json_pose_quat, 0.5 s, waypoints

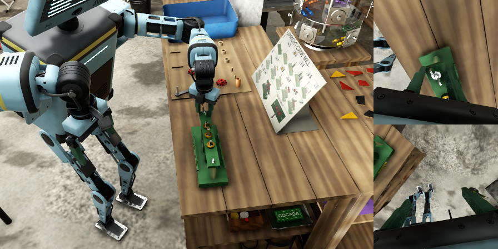R 408 -303 389, 0 0 -100, 0 -100 0, 110. L 494 182 138, 0 0 -100, 100 -2 0, 44. Base. Camera 901 -670 1012, -35 61 -71, 88 47 -4
{"right": {"position": [0.408, -0.303, 0.389], "rotation": [0.000, -1.000, 0.000, 0.000], "gripper": 0.110}, "left": {"position": [0.494, 0.182, 0.138], "rotation": [0.002, -0.713, -0.701, 0.000], "gripper": 0.044}, "base": [0.000, 0.000, 0.000]}

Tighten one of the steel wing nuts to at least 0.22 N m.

{"right": {"position": [0.408, -0.303, 0.390]}, "left": {"position": [0.495, 0.182, 0.138], "rotation": [0.002, -0.601, -0.799, 0.000]}}
